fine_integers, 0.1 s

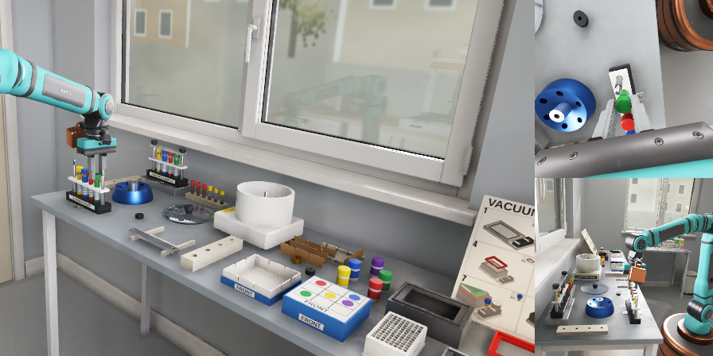R 641 120 121, 0 0 -100, -98 20 0, 24. Camera -383 -913 533, 89 38 -26, 41 -90 10
64132,12033,12083,19817,-24371,-15,2351

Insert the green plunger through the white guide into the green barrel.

64121,12016,11968,19802,-24360,-15,3644
